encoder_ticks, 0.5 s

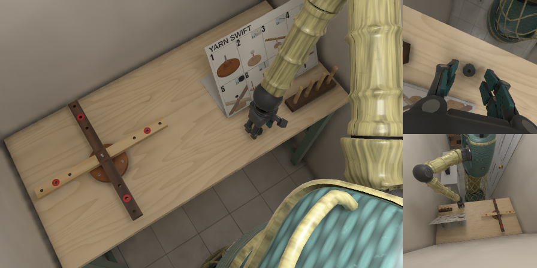R joints 119 37 2 128 -126 -23 -83, 469 -364 873, 0 -1 -100, 2 100 -1, 58. Torso joints 834. Base. Camera 164 101 2116, 31 -22 -93, -62 -78 -2
3407,2464,2067,3506,618,1784,1100,58,834,0,0,2048

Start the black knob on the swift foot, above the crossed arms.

3357,2485,2092,3483,582,1766,1117,58,834,0,0,2048
